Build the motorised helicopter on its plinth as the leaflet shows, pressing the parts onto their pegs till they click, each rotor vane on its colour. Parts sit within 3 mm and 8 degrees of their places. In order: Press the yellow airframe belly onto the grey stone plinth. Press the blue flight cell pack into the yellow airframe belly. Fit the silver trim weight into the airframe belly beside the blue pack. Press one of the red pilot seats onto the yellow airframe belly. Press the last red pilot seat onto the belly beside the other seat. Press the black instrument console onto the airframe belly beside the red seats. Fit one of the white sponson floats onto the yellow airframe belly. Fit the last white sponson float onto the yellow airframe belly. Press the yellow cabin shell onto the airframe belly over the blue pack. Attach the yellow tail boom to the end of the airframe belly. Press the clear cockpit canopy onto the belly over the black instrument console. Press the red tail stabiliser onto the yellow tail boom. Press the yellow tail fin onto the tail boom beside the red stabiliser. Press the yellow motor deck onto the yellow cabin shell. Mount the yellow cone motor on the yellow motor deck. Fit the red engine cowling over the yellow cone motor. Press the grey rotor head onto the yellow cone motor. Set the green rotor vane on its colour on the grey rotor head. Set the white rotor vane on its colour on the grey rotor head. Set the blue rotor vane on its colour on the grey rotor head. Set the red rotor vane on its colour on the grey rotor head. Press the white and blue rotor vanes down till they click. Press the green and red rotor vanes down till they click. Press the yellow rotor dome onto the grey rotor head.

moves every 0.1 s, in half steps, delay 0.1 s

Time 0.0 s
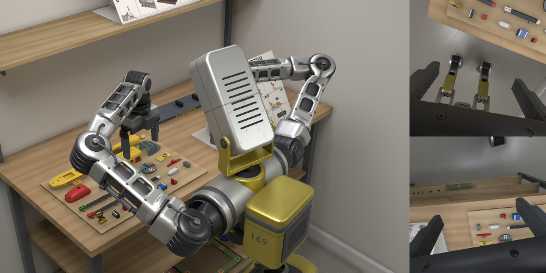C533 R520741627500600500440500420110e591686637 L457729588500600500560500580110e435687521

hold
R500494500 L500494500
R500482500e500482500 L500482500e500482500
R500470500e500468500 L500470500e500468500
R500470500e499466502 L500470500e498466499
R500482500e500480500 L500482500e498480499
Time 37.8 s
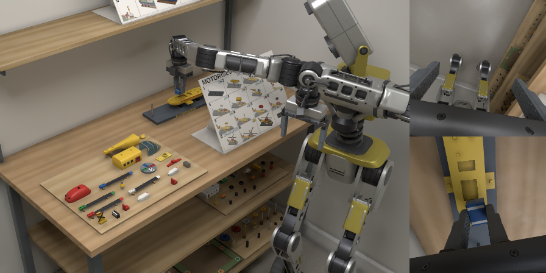C533 R478778773500600500573500432025e506709708 L575723593500600500418500557110e644681574

R504528514
R502522504
hold
R500502498
hold
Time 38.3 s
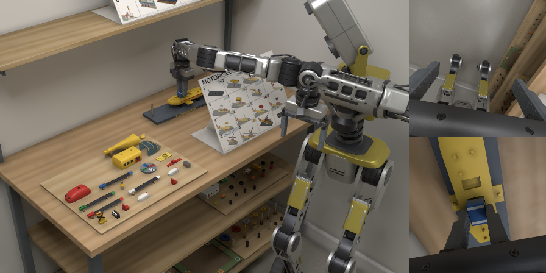C533 R479783777500600501566500425025e507711712 L575723593500600500418500557110e644681574

hold
R500500500
R502502500
R502506502
R500510502
R500512500
R500512500
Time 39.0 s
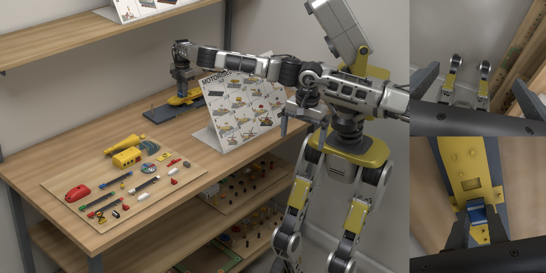C533 R479784778500600501566500425025e507711713 L575723593500600500418500557110e644681574

R502510500
R500510500
R500512500
R500500500
hold
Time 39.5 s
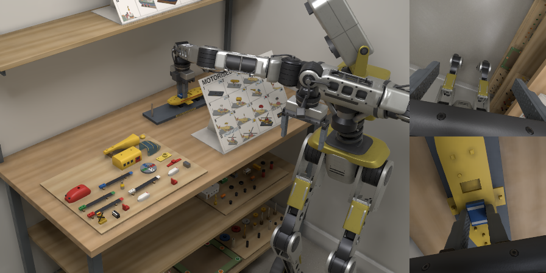C533 R480786778500600501566501425025e507712713 L576723592500600500418500557110e644681574

hold
hold
hold
hold
R500500500500500500511
hold
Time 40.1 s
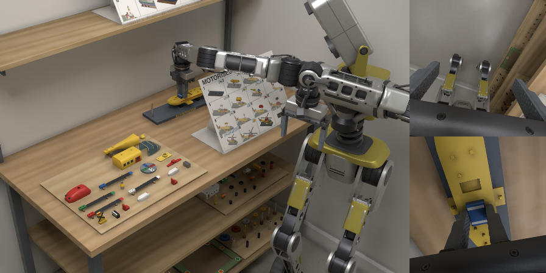C533 R480786777500600501566500425025e507712713 L575723593500600500418500557110e644681574

hold
hold
R500498500
R500492500
R500484500
R500474500
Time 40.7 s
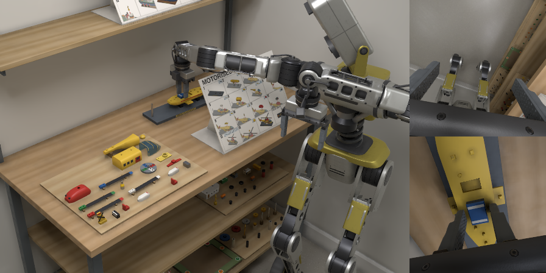C533 R480785778500600501566500425036e507711713 L575723593500600500418500557110e644681574

R496470492500494500500
R490470476500480500500
R484478454500464500500
R481488432500448500500
R477498412500432500500
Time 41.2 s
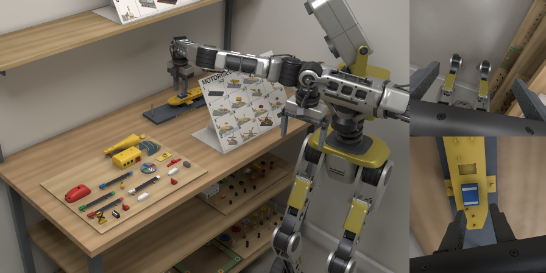C533 R477779771500600501579501438036e506708707 L575723593500600500418500557110e644681574

R475504394500416500500
R477508384500408498500
R481508380500404498500
R485508382500404500500
R493508382500404500500
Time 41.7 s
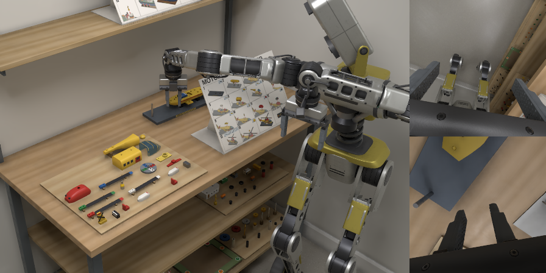C533 R471780741500600501599500514036e507703685 L575723593500600500418500557110e644681574

R499508382500404500500
R505508382498404498500
R509508382498404498500
R515508382500404500500
R521508382500404500500
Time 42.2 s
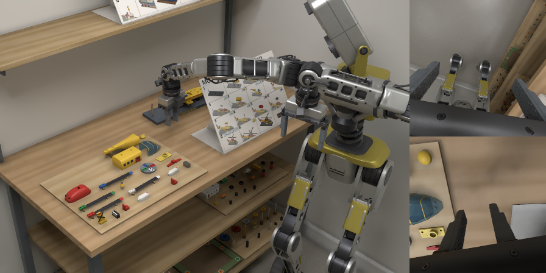C533 R472782710500600500552500586036e515697664 L575723593500600500418500557110e644681574

R527508384500404500500
R533508384500404498500
R539508384500406498500
R541508392500412500500
R539508410500424500500
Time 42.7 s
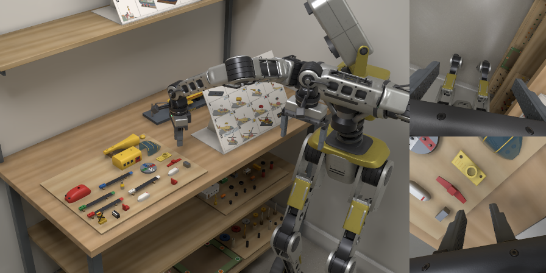C533 R481784679500600500467500594036e530691647 L575723593500600500418500557110e644681574

R533514430498440498500
R524524448498456498500
R516526468500474500500
R508514486500488500500
hold
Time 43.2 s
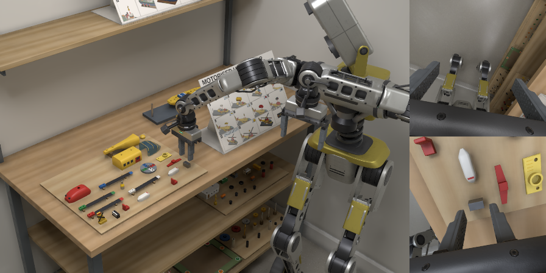C533 R488789664500600500430500572036e540690639 L575723593500600500418500557110e644681574

hold
R500520500500502500500
R500538500500504500500
R500540502
R500526500
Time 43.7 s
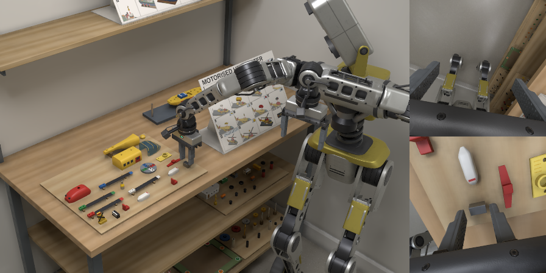C533 R488794664500600500431500572036e538693639 L575723593500600500418500557110e644681574

R500514500
R500504500
hold
hold
R500500500500500500464
hold
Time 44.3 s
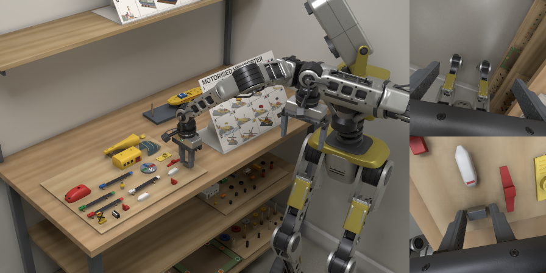C533 R488797664500600500431500573034e537695639 L575723593500600500418500557110e644681574

R500500500
hold
R500492500
R500478500
R496466510500508500500
R490462526500520500500
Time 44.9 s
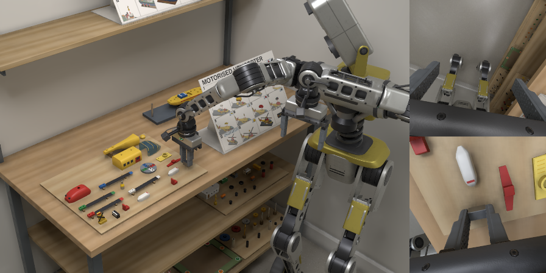C533 R488795664500600500431500573025e538694639 L575723593500600500418500557110e644681574

R482466550500538500500
R473474572500554500500
R469482592500570500500
R465484610500584500500
R467484622500592500500
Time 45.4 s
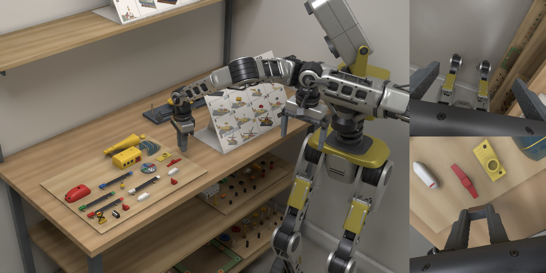C533 R482787682500600500472500596025e528692648 L575723593500600500418500557110e644681574

R473484626500594500500
R479484624502594502500
R483482624502596500500
R489482624500596500500
R495484626500596500500
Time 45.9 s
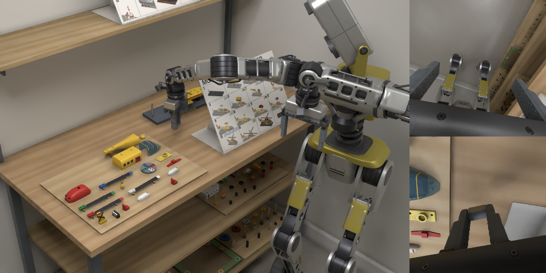C533 R475782715500600500556500583025e514697666 L575723593500600500418500557110e644681574

R501484624500594502500
R507484624500594500500
R513482624500596500500
R519484624502596500500
R525488624502596500500
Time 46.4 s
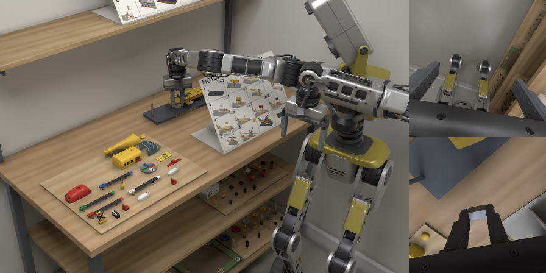C533 R477777749500600500600500509025e506702689 L575723593500600500418500557110e644681574

R529494624500594500500
R531498614500588500500
R531500598500576500500
R525506574502558500500
R520518554502540502500
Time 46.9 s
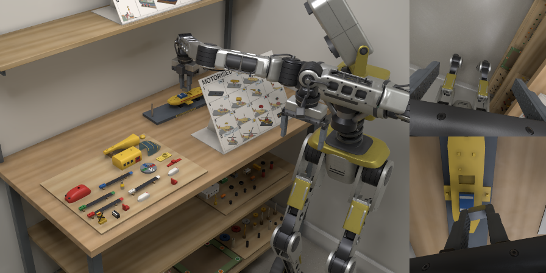C533 R485776778500600500577499436025e507708713 L575723593500600500418500557110e644681574

R512526532500524502500
R506526514500512500500
R502524502
R500518498
R500510500
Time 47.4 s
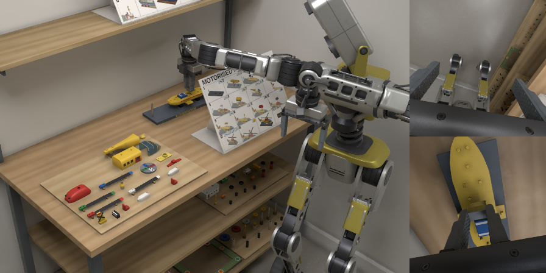C533 R487783784500600500566500425025e508710717 L575723593500600500418500557110e644681574

R500504500
hold
hold
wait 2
R502502500
R502506500502500500500
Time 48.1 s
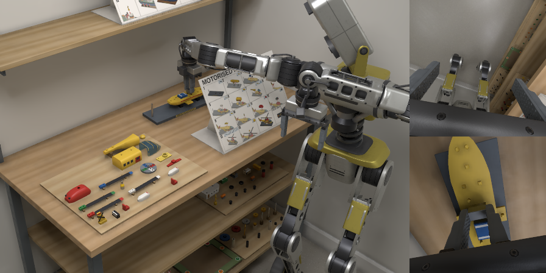C533 R487784784500600500566500425025e508710717 L575723593500600500418500557110e644681574

R502510500
R500510500
R500510500
R500512500
R500512500
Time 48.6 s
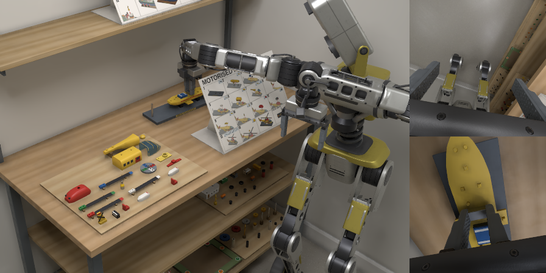C533 R487786784500600501566501425025e508711717 L575723593500600500418500557110e644681574

R500500500
hold
hold
hold
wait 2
R500500500500500500510
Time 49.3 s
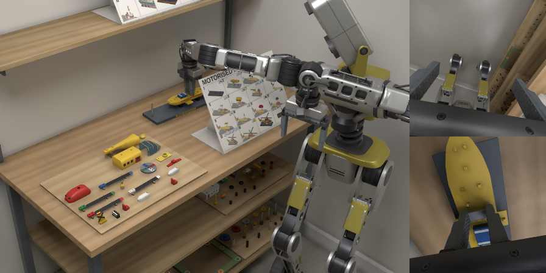C533 R487786784500600501566501425025e508711717 L575723593500600500418500557110e644681574

R500500500500500500507
hold
R500496500
R500490500
R500480500
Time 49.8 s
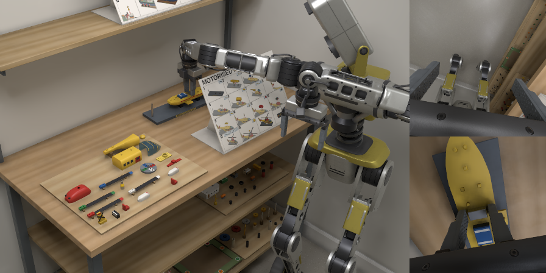C533 R487786784500600501566501425032e508711717 L575723593500600500418500557110e644681574

R500472500
R494470488500496500500
R486472470500490500500
R478480446498482500500
R471490426500476500500
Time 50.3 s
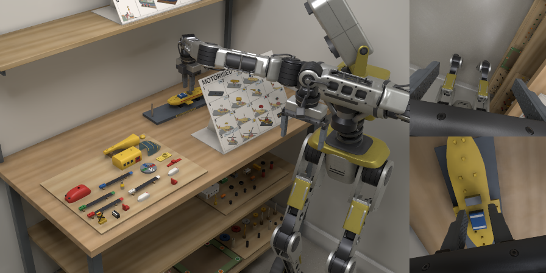C533 R485779780500600501569501428032e507709713 L575723593500600500418500557110e644681574

R465498406500470500500
R463500390500464500500
R465502380500462498500
R467506376500460498500
R469508376500460500500
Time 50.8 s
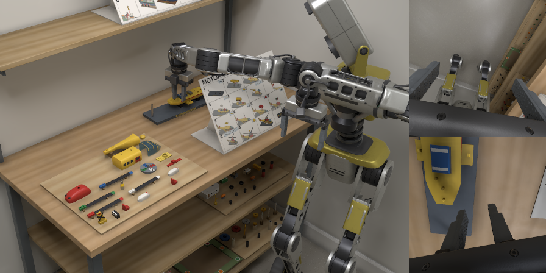C533 R476779752500600501588500453032e506704692 L575723593500600500418500557110e644681574

R473508376498460500500
R477506376498462500500
R481506376500462500500
R485506376500460500500
R489508376500460500500
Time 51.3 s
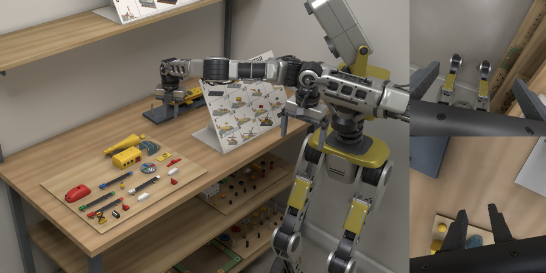C533 R470781719499600501599501487032e512701668 L575723593500600500418500557110e644681574

R493508376498460498500
R495506374498462498500
R499506374500462500500
R505506374500460500500
R509506374500460500500
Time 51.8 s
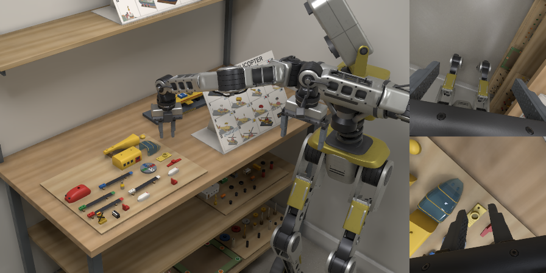C533 R469783685500600501597500524032e524701649 L575723593500600500418500557110e644681574

R511506374498460500500
R515508374498460500500
R519508374500462500500
R521508386500466500500
R519506404500470500500
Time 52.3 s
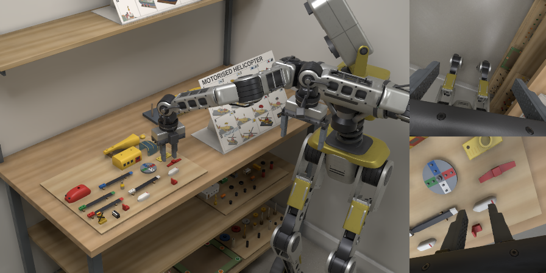C533 R473785652500600500582500557032e537703637 L575723593500600500418500557110e644681574

R515514428498478500500
R512526448498484500500
R508522470
R502510488500496500500
hold
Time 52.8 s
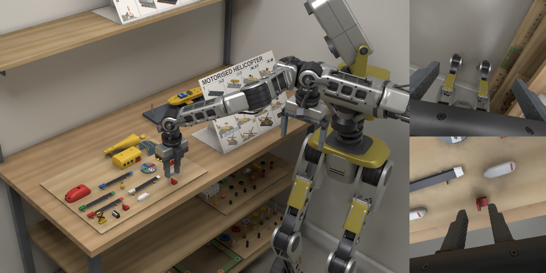C533 R476789637500600500572500569032e543707632 L575723593500600500418500557110e644681574

R500500502
R500500502500500500483
R500504500
R500512502
R502524502
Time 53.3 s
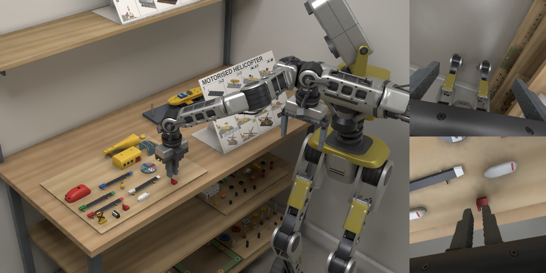C533 R476789637500600500572500569015e543707632 L575723593500600500418500557110e644681574

R502530500
R500528500
R498522500
R498512500
R500506500
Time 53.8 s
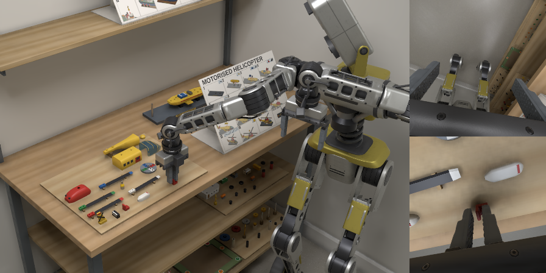C533 R476796637500600500572500569015e542711633 L575723593500600500418500557110e644681574

hold
hold
R500500500500500500485
hold
hold
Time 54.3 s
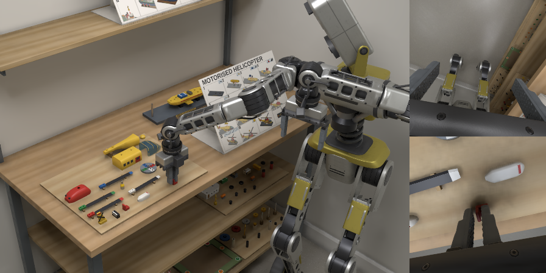C533 R476796637500600500572500569004e542711633 L575723593500600500418500557110e644681574

hold
hold
R500494500
R500488500
R500478500
R500470502
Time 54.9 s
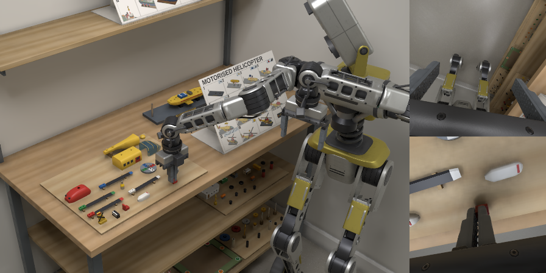C533 R476794637500600500572500569004e542710632 L575723593500600500418500557110e644681574

R498462514
R494460534
R487466558500502500500e482468516
R483480582
R483488604
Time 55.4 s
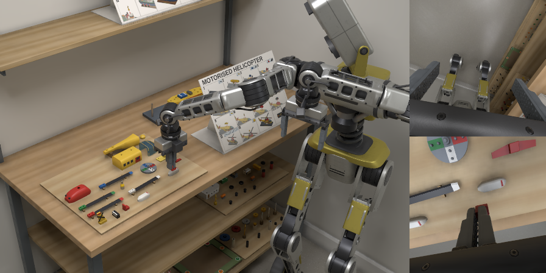C533 R474785649500600500572500569004e540703635 L575723593500600500418500557110e644681574

R483490622
R485490632
R487490634500502500500
R491488634
R495490634502502500500
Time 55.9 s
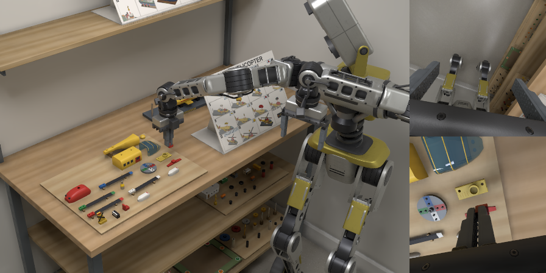C533 R470783679500600499573501568004e529700644 L575723593500600500418500557110e644681574

R499490632
R503490632
R507488632
R511488632500502500500
R515488630
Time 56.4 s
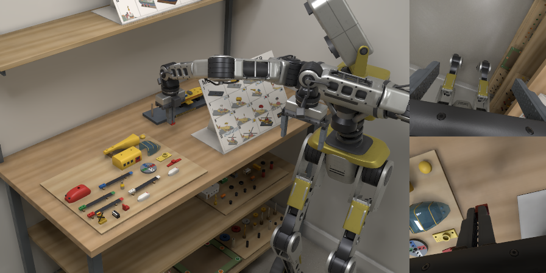C533 R471780719500600500574500568004e514697667 L575723593500600500418500557110e644681574

R519490630
R523490630
R525488628500502500500
R529488628
R533490628
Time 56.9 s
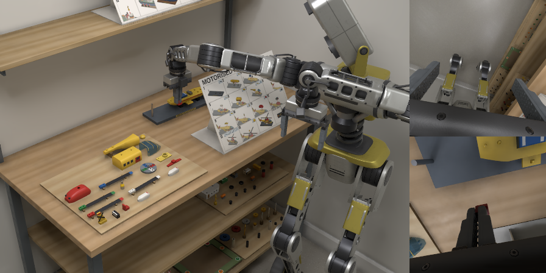C533 R477777750500600499574500567004e508698686 L575723593500600500418500557110e644681574

R539494628
R541496628502502500500
R539500616
R535502596
R527508570
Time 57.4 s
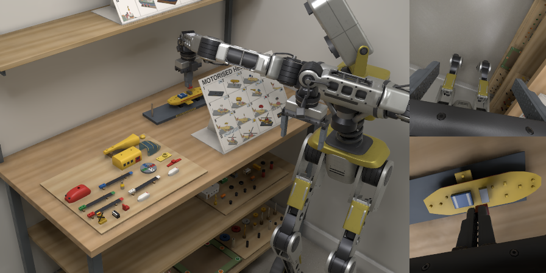C533 R487776782500600500575500566004e508703713 L575723593500600500418500557110e644681574

R520520550
R512526530
R504524512
R500516500
hold
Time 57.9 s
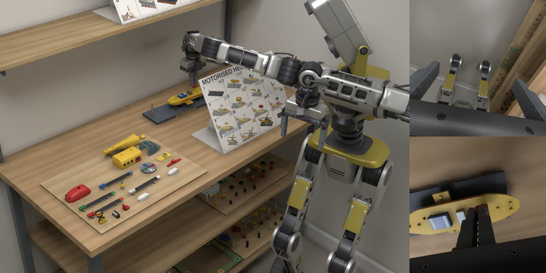C533 R491781792500600500575500566004e511707725 L575723593500600500418500557110e644681574

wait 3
R502502500
R502508500
R500512498
R500512500
R500510500
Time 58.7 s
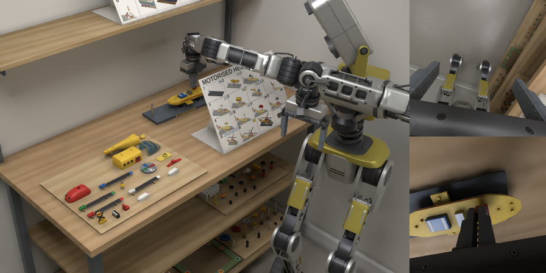C533 R491783791500600500575500566004e511708725 L575723593500600500418500557110e644681574

R500510500
R500512500
R500514500
R500518500
R500524500
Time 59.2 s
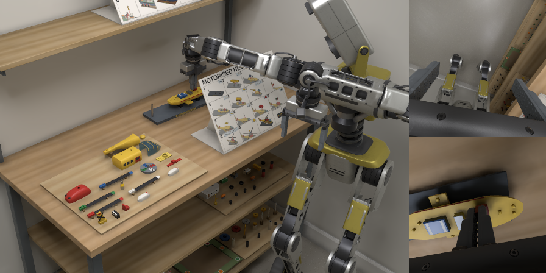C533 R491784792500600501575499566004e511708725 L576723592500600500418500557110e644681574

R500526500
R500532500
R498504500
hold
hold
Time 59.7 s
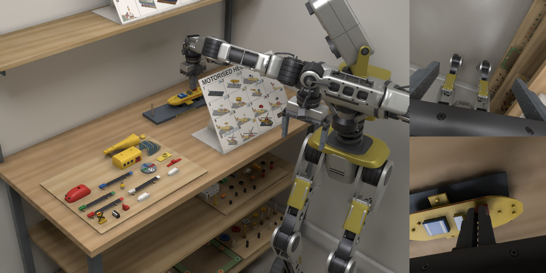C533 R491784792500600501575499566004e511708725 L576723592500600500418500557110e644681574

hold
hold
R498504500500500500500
R500502500
hold
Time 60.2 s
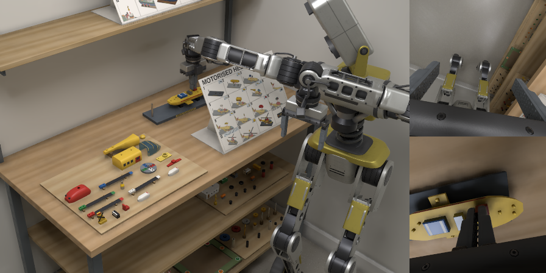C533 R491784792500600501575499566004e511708725 L575723593500600500418500557110e644681574

hold
hold
R500500500
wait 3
R500500500500500500517
hold
hold
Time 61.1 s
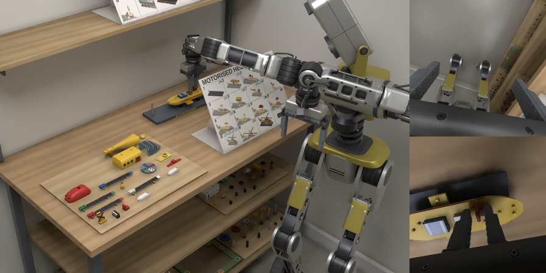C533 R491784792500600501575499566021e511708725 L575723593500600500418500557110e644681574

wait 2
R500494500
R500486500498502500500
R500474500
R498468496
R488468480500498500500
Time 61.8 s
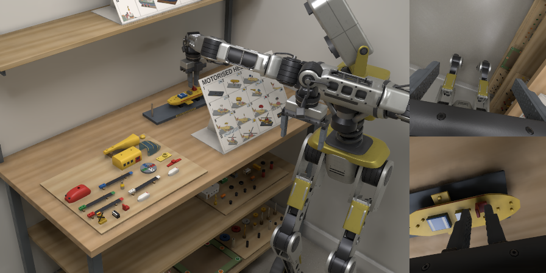C533 R491780792500600500575500566021e511707725 L575723593500600500418500557110e644681574

R474472462
R463484442500496500500
R453496424500496500500
R445504404500496500500
R441506387500496500500
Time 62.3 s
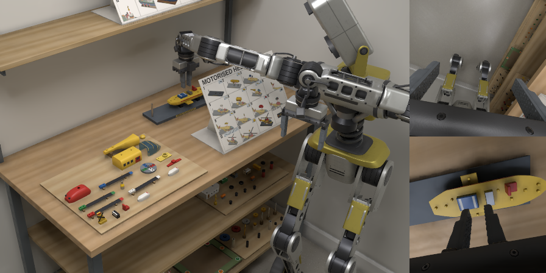C533 R480776774500600500573500568021e507702710 L575723593500600500418500557110e644681574

R443508381500494500500
R447508382500494500500
R451508384500494500500
R457508382498494500500
R463508382498494500500
